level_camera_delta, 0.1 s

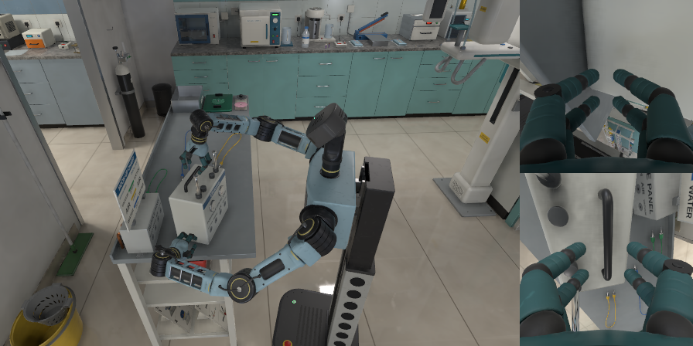R -271 758 1062, -25 97 7, -93 -26 26, 45, tips 19 -30 131, 19 31 131, -19 31 131, -19 -31 131. L -291 1006 880, 24 47 85, 13 -88 45, 15, tips 19 15 131, 19 -16 131, -19 -16 131, -19 16 131. Base. Camera 1928, 0 60 80, 100 1 0

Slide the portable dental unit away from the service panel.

R498506500500500500501t500500500i500500500m500500500r500500500 L501500503500500500501t500500500i500500500m500500500r500500500 B500500500
